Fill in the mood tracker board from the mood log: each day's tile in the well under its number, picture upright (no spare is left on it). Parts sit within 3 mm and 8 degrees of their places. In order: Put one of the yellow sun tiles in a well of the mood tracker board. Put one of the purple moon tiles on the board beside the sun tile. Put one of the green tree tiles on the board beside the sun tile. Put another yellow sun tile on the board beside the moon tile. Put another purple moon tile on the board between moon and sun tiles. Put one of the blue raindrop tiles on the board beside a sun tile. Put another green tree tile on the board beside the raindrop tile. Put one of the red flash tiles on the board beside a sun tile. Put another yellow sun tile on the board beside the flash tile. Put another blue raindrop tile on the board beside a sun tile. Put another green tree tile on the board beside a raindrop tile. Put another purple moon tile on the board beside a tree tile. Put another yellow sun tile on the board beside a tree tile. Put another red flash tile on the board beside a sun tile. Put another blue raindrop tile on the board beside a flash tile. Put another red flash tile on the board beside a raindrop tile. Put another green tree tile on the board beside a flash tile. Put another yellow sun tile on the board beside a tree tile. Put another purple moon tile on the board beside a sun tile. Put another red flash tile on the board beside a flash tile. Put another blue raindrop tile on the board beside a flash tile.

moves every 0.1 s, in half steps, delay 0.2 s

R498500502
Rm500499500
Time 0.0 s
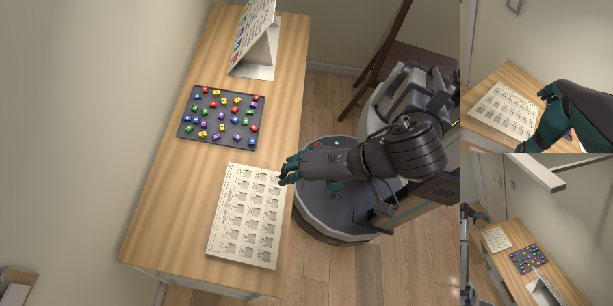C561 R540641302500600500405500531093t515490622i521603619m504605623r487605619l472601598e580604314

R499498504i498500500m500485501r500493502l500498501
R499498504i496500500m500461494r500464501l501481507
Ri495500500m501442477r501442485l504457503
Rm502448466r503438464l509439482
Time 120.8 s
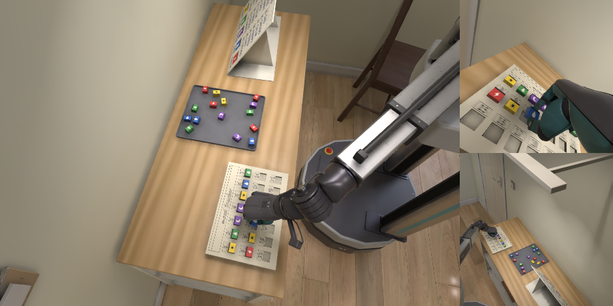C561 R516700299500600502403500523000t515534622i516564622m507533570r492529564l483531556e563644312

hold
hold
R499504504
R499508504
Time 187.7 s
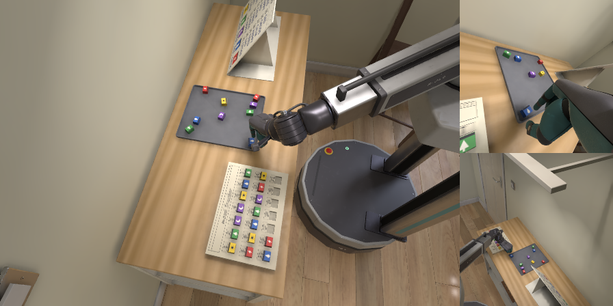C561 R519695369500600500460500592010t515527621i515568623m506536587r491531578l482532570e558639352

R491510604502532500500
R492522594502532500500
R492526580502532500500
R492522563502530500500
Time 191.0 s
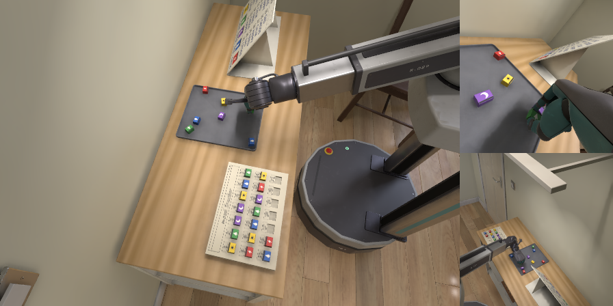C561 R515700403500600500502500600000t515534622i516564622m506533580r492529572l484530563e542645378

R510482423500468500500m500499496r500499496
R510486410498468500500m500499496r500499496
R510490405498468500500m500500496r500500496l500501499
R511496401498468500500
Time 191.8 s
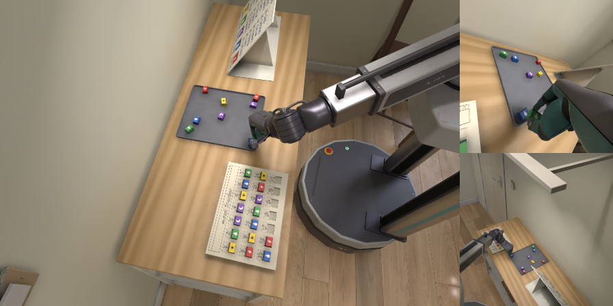C561 R519694365500600501455499589000t515534622i516564622m507532572r492528566l484531557e557639353

R511500401498468500500
R511500401498468500500
R509500400498468500500
R511500401498468500500
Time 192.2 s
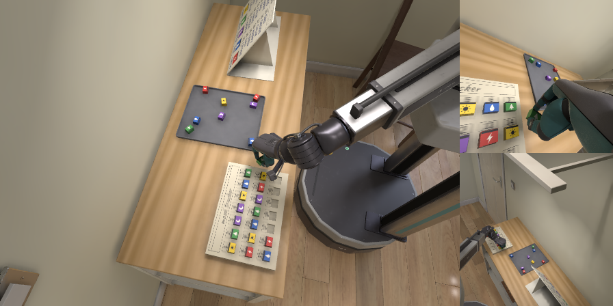C561 R522694343500600501436499576000t515534622i516564622m507532570r492528564l483531556e564639338

R511502401498468498500
R511502403498468498500
R509502402498468500500
R508506408498468500500
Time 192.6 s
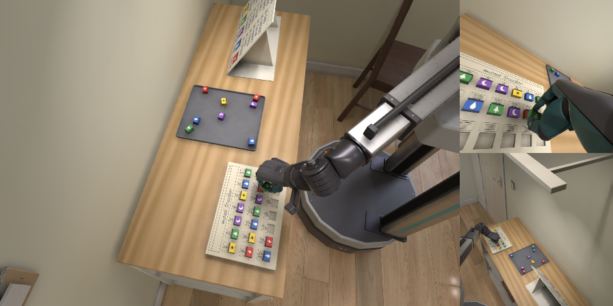C561 R525694318500600502417499556000t515534622i516564622m507532570r492528564l483531556e570640321

R509510418498468500500
R506516436498468500500
R504520450496470499500
R502518466496476499500
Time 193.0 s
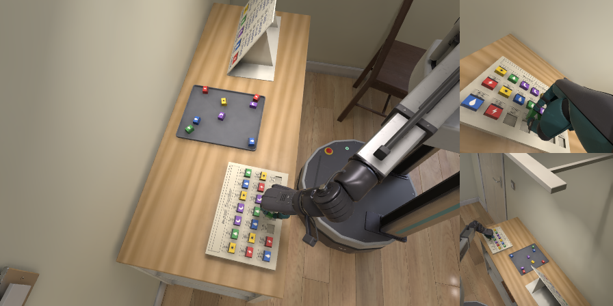C561 R527696302500600502407499538000t515534622i516564622m507532570r492528564l483531556e572641312

R501516480498484500500t503515494r500501498
R501512492500492500500
R500506498
R498502502
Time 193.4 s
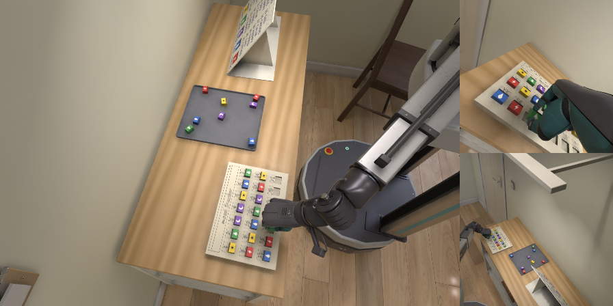C561 R528700295500600501403500523000t515534622i516564622m507532570r492529564l483531556e574644309

R498500504498500498500
hold
hold
R500502502502498500500
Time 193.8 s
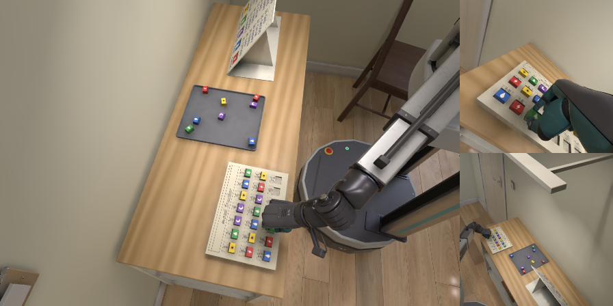C561 R528700294501600501402500522000t515534622i515564622m507532570r492529564l483531556e574645309

R500506502502496500500
R498508502
R498508502t502511496i502489498
R500508502500500500500t500504499i500496499r500500499
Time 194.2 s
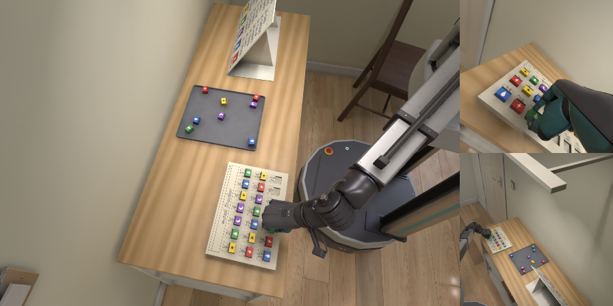C561 R528701295500600502402500520000t515534622i515564622m507532570r492529564l483531556e574645309

R500508502t500499500i500500499r500500499
Ri500501500r499500500
Rt500499500r499500500
Ri500501500r500500499
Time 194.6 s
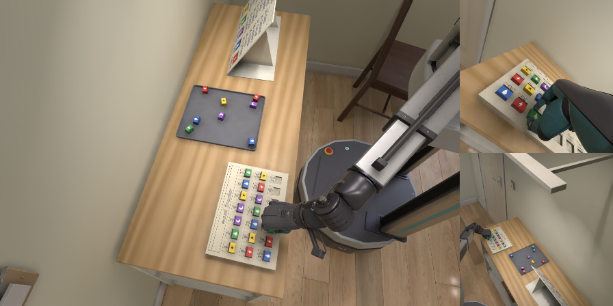C561 R528703294500600502402500520001t515533622i515565622m507532569r493529564l483531556e574647309

Rt500497500i500502500r500500499
Rt500492500i500507500m500500504r500500503l500500502
Rt500490500i500509501m500502511r499501506l500500508
Rm500502508l500500510
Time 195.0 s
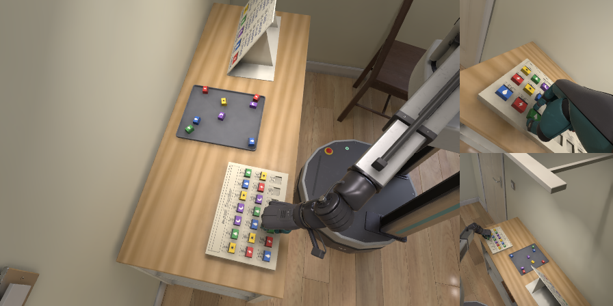C561 R528703294500600502402500520004t515531622i516567622m507532569r492529564l483531556e574647309

Ri500503500m500501505r499502509l499501510
R500496502t500498500i500499500m500501506r500501507
R500488502m500501506
R498478504500502500500i499498500r500501503l500501502
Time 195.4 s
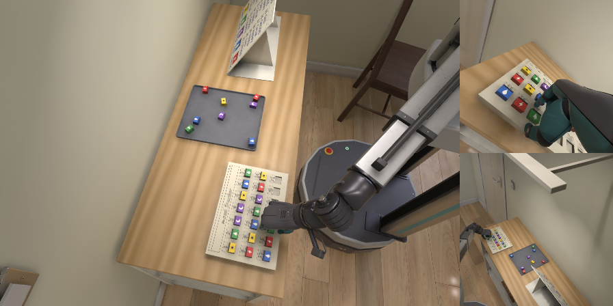C561 R528703294500600502402500520017t515522622i516575623m507534578r491530574l482531566e574647309

R497474506500508500500m500501503l500500503
R494474513500516500500t500503500i500496500m499502503
R491478525500528500500
R489482537500536500500
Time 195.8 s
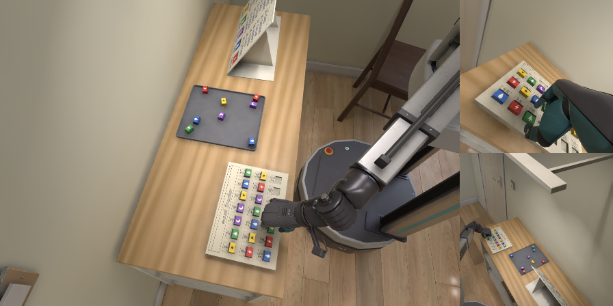C561 R528699295500600502403500524017t515522622i515573623m507535584r492531578l482532570e574644309

R486486549500538500500i500499500
R482492558500538500500
R480496564500538500500
R479498568502538500500
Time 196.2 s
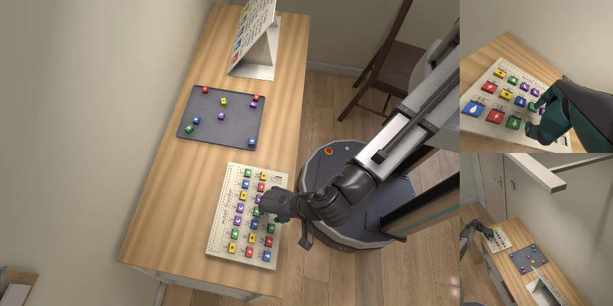C561 R525695304501600501413500549014t515525622i515570623m506536586r491532578l481532571e570640309

R479500568502538500500
R479500568500538500500
R481500568500536500500
R481500568502536500500
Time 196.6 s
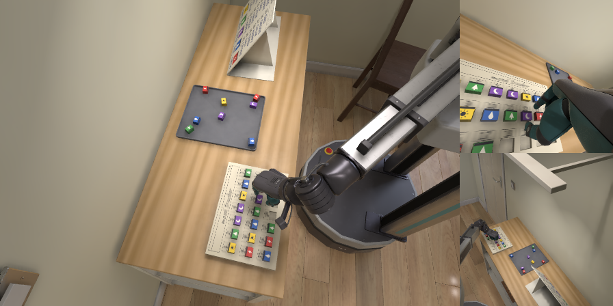C561 R521695318501600501430500572014t515525622i515570623m506536586r491532578l481532571e563640315

R479500568502538500500
R479500568500538500500
R479500568500538500500
R479498568502538498500
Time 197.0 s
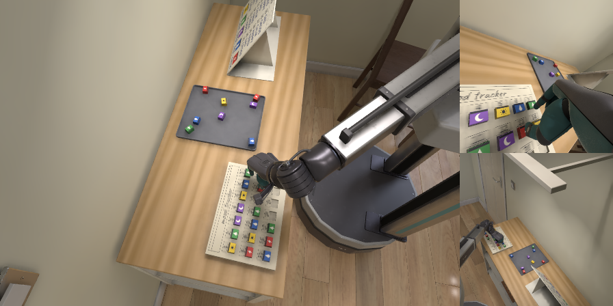C561 R517695332501600500453500588014t515525622i515570623m506536586r491532578l481532571e555640322

R479498568502538498500
R479500566500538500500
R479500566500538500500
R479500568500538500500
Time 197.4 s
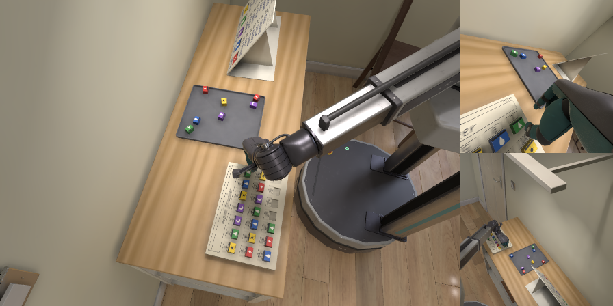C561 R513695347501600500480500598014t515525622i515570623m506536586r491532578l481532571e545640331

R479500568502538500500
R481500568502536500500
R481500568500536500500
R479500568500538500500
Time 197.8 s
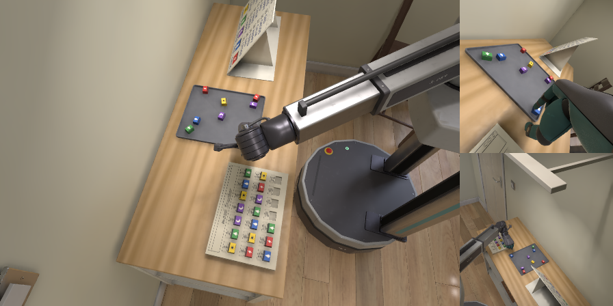C561 R508695361501600500509500600014t515525622i515570623m506536586r491532578l481532571e534641341

R479500568502538500500
R479500566500538500500
R481500568500538500500
R481500568500538500500
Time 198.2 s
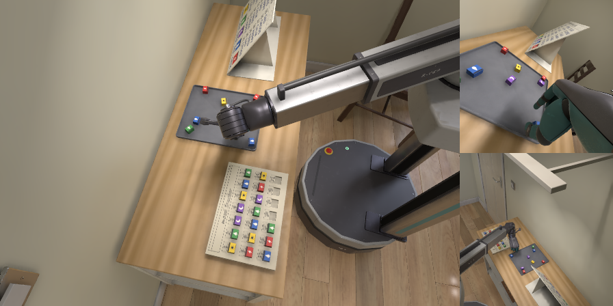C561 R504695376500600500537500593014t515525622i515570623m506536586r491532578l481532571e523641354

R481500568502536500500
R479500568502536500500
R479498568500538500500
R479500566500538500500
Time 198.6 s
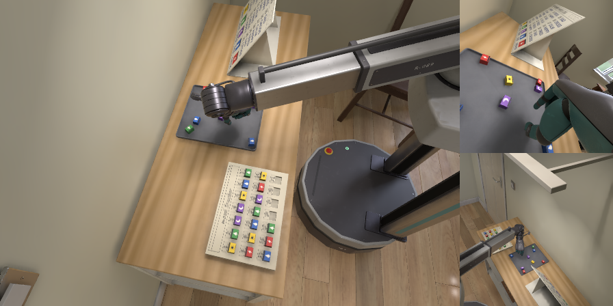C561 R500695390500600500561500579014t515525622i515570623m506536586r491532578l481532571e512641368

R481500566500538500500
R481504566500538500500
R482516560500536500500
R485526551500536500500
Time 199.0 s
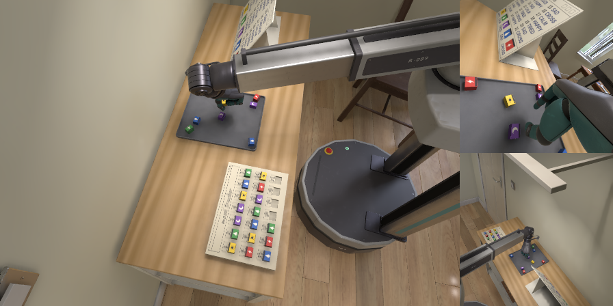C561 R496695404500600500582500558014t515525622i515570623m506536586r491532578l481532571e501641384

R488524543500536500500
R492518533500532500500
R495514522500524500500
R496510514500516500500
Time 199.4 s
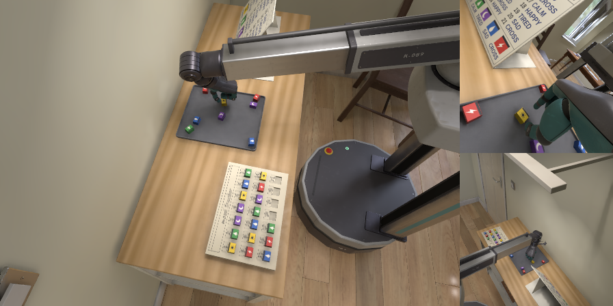C561 R492700415500600500595500531014t515525622i515570623m506536586r491532578l481532571e492646402

R499506508500508500500
R499504504
hold
hold
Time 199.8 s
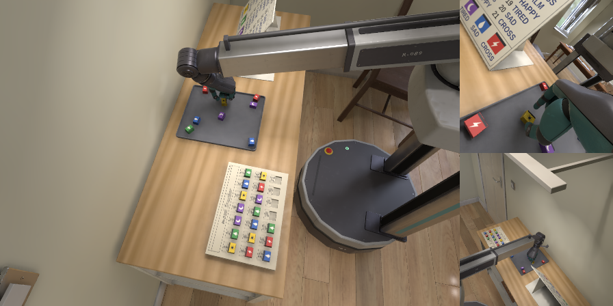C561 R492702417500600500597500524014t515525622i515570623m506536586r491532578l481532571e491648405

hold
R500504500
R502510498500502500500
R502516500
R500518502t500502500i500495500
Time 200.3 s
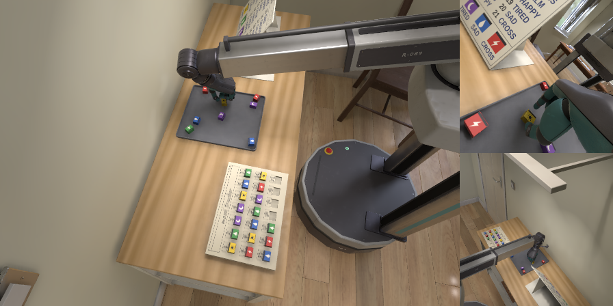C561 R492703417500600500597500524014t515525622i515570623m506536586r491532578l481532571e491648405

R500514502t500505500i500492499
R502510502
Rt500505500i501495499
Rt500505500
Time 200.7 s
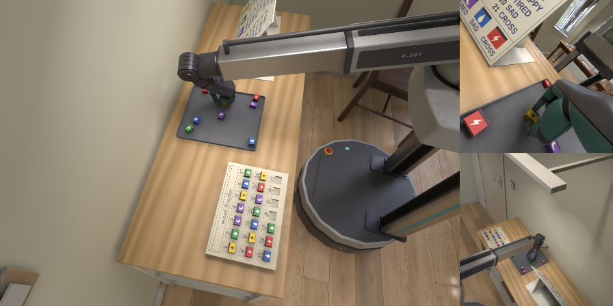C561 R492706417500600500597500523008t515527622i515565623m506536586r491532578l481532571e490651405

Rt500501500i500504501
Rt500506498i500498500m500499499r500499498l501500499
Rt501510496i501490498m501498496r500499496l502499497
Rt501515494i502485496l502499496
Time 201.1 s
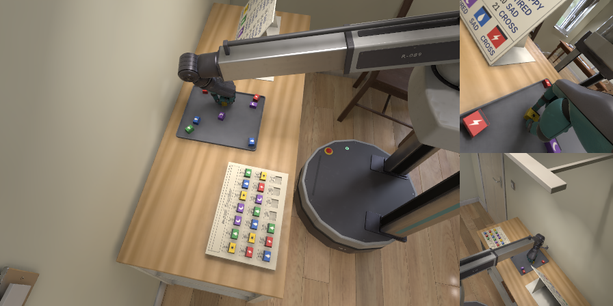C561 R492706417500600500597500523006t515530622i516565623m506536586r491532578l481532571e491652405

R500498500t501513495m501498496r500499496l502499496
R500492500t501515495i502486496m500498496r500499496l502500496
R500482502m500498496r500499496l501499496
R500472500500494500500m500499496r500499496l501499496
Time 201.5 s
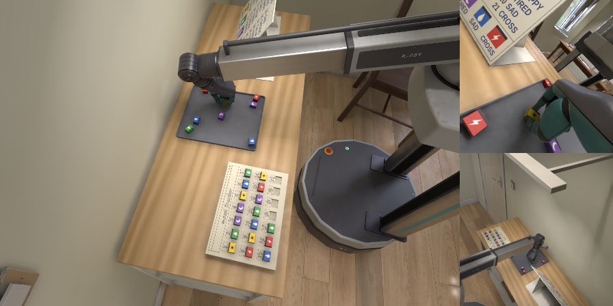C561 R492706416500600500597500523001t515533621i516563622m507534582r492530575l483531566e491652405

R503466494500488500500t502514495m500499496r500499496l501499496
R506466487500478500500m500499496r500499496
R507470477500468500500t503514495m500499496r500499496
R513476465500462500500m500499496r500499496l500501499
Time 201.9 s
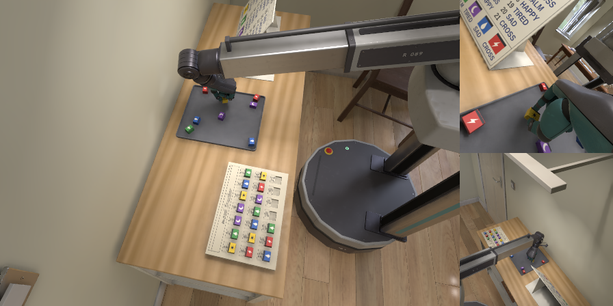C561 R493700415500600500596500529000t514533621i516563622m507532577r492529570l484530561e492647403

R516482456500462500500
R518486452500464500500m500500497r500500496l500501499
R517490448500464500500
R519494446500462500500m500501498r500500497l500501499
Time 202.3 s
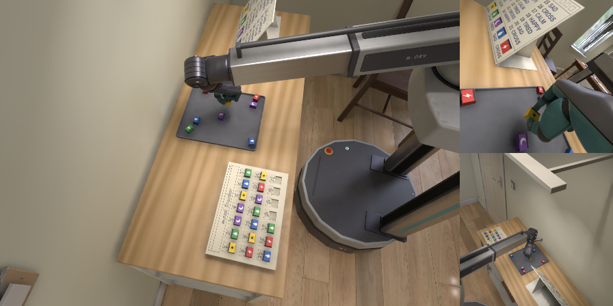C561 R495695407500600500584500554000t515533621i516563622m507531573r492528567l483530559e498642391

R519498446500462500500
R519498446500464500500
R519500446500464500500m500500499r500501498
R519500444498462500500
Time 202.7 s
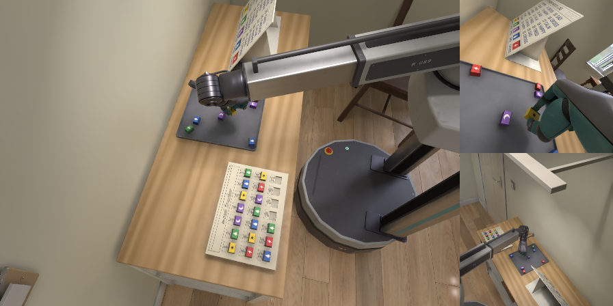C561 R500694395500600500565500576000t515533621i516563622m507532571r492528565l483531557e508641376

R519500446498462500500
R519500446500464500500
R519500446500464500500
R519500446500464500500
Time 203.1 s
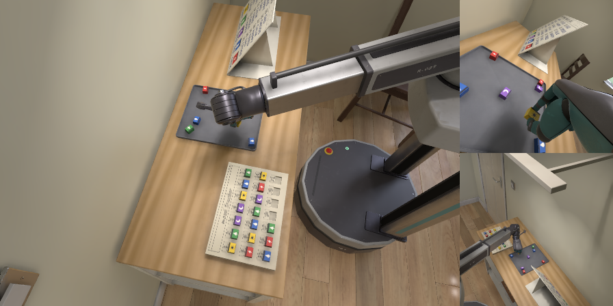C561 R504694382500600500542500591000t515533621i516563622m507532570r492529564l483531557e519640363

R519500446498464500500
R519500446498462500500
R519500446498462500500
R517498446500464500500
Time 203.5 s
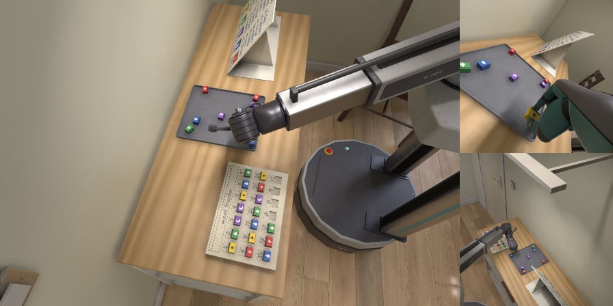C561 R508694370500600500515500599000t515533621i516563622m507532570r492529564l483531557e530640351

R517498446500464500500
R519500446498462500500
R519500446498462500500
R519500446498464500500
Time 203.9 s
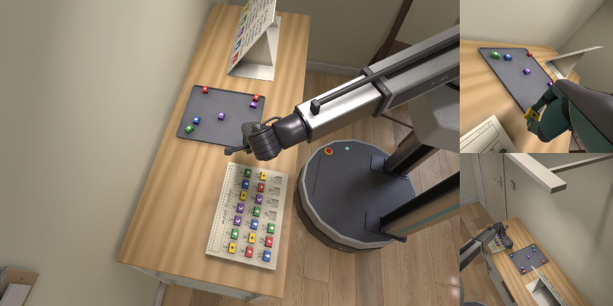C561 R512694358500600501487499599000t515533621i516563622m507532570r492529564l483531557e541640341

R519500446498464500500
R517500446500462500500
R517500448500462502500
R519500446498464500500
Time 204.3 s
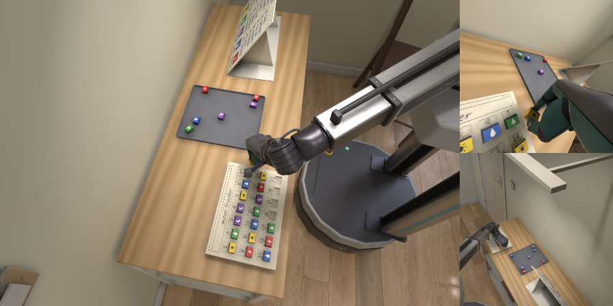C561 R517694345501600500459500591000t515533621i516563622m507532570r492529564l483531557e551640334

R519500446498464500500
R517500446498462500500
R519500446498462500500
R519500448498464500500
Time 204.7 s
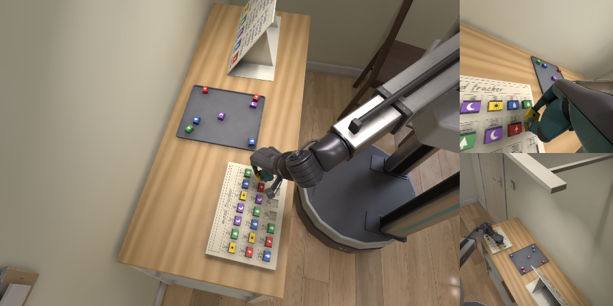C561 R521694333500600501435499576000t515533621i516563622m507532570r492529564l483531557e561640328

R517500448498464500500
R517498446498462500500
R519500448498462500500
R516506452500462500500
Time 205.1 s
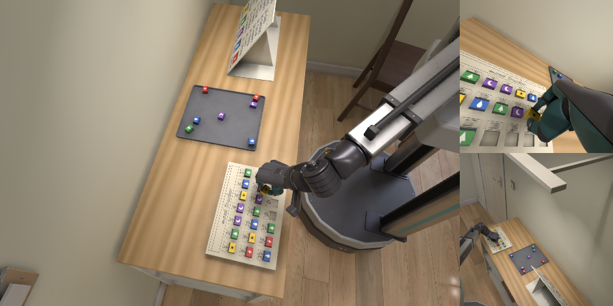C561 R525694320500600501417500555000t515533621i516563622m507532570r492529564l483531557e569639324

R514512457500464500500
R511516465498464500500
R510518473498466500500
R506518483498472500500
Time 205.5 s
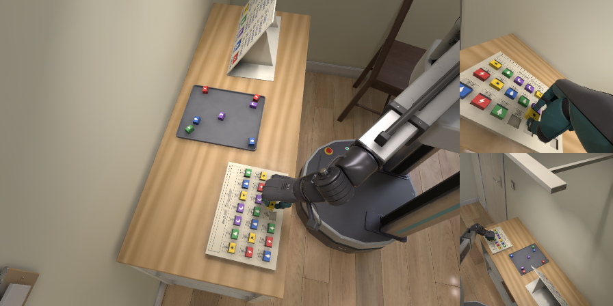C561 R529696310500600502405499530000t515533621i516563622m507532570r492529564l483531557e575640321

R503514490498480500500
R501510496498490500500
R500506500
hold
